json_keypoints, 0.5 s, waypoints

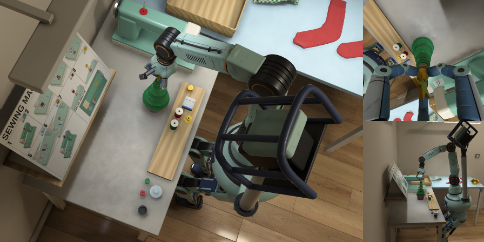R 349 -76 255, 1 -1 -100, 49 -87 1, 16, tips 0 -19 131, 14 7 131, -11 6 131. Base. Camera 233 579 1637, -1 -36 -93, -93 -35 14
{"arm": {"points": [347.5, -75.4, 374.9, 340.1, -60.7, 254.7, 357.6, -91.9, 255.2], "thumb": [0.0, -18.8, 131.2], "index": [14.1, 7.4, 131.1], "middle": [-11.4, 6.3, 130.8]}, "base": [0.0, 0.0, 0.000]}

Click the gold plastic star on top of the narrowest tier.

{"arm": {"points": [346.6, -74.0, 375.2, 342.9, -65.9, 255.1, 353.0, -83.9, 255.4], "thumb": [0.0, -12.2, 127.4], "index": [5.9, 0.6, 125.7], "middle": [-4.2, 1.2, 126.2]}}
